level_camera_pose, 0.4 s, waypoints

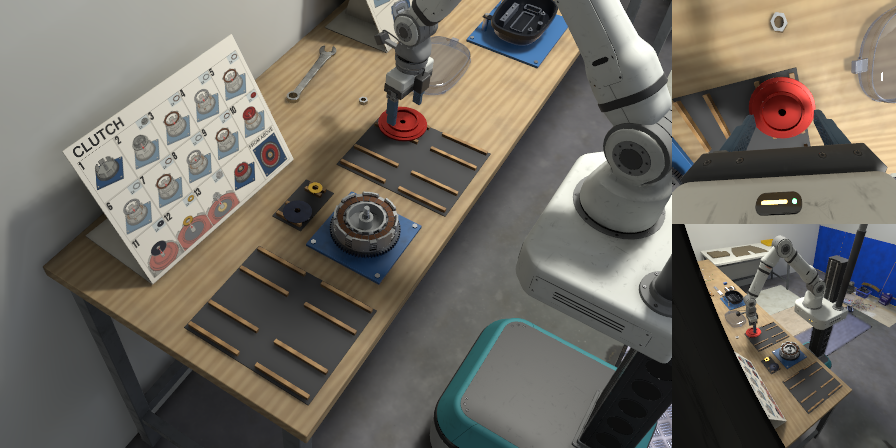R 175 1065 1208, -1 100 0, 66 0 75, 84. Base. Camera 1118, 1 77 63, 100 -2 0
R544766552499600500566500575084 B500500500

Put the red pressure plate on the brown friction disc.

R543772551499600500566500575084
